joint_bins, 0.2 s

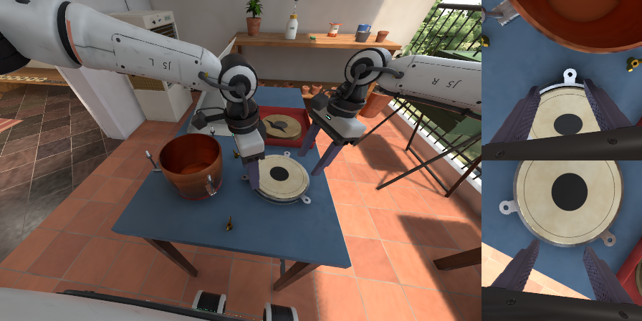R joints 103 34 -101 85 -72 84 -63, 509 -147 53, -5 13 -99, 93 37 0, 70. L joints 118 19 -114 100 -67 65 4, 440 24 53, 5 -13 -99, 93 38 0, 70. Torso joints 216. Base. Head 8 46. Camera 150 11 406, 69 10 -72, 14 -99 0

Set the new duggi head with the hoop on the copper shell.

127 127 128 126 128 128 126 139 127 128 127 129 127 127 129 139 128 128 128 128 128 128
